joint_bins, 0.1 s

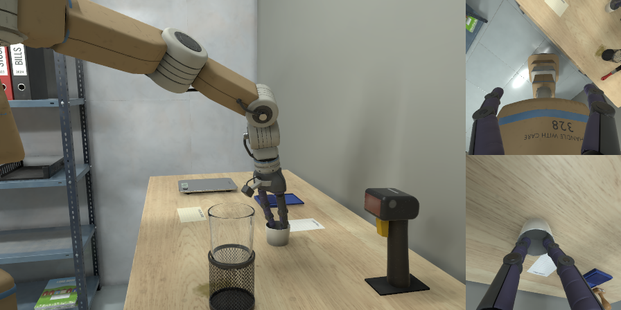R joints 83 5 132 37 47 13 138, 561 -403 55, 27 1 -96, 22 97 7, 20, tips 0 -30 157, 0 6 155. L joints 159 -15 -114 74 -65 75 -87, 284 -9 491, 0 0 -100, 0 -100 0, 126, tips 0 75 146, 0 -74 147. Torso joints 675. Camera -177 -787 375, 81 56 -18, 57 -82 -1

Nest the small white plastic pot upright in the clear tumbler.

128 128 128 128 128 128 128 63 128 127 128 128 128 128 128 128 128 128 128 128 128 255 128 128 128 128 128 128 128
